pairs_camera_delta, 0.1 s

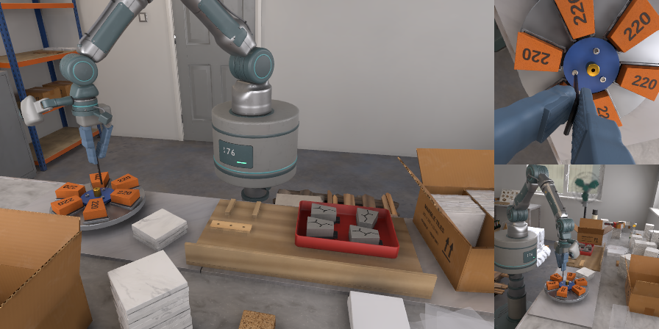R -434 -17 983, -1 91 41, -70 29 -66, 4. Base. Camera 1353, -1 -91 -42

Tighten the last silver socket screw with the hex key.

position x=-3 y=-3 z=-8 rotation rx=-0.3 ry=-26.4 rz=-11.9 grip=-4 | base forward=+0 left=+0 turn_left=+0.0
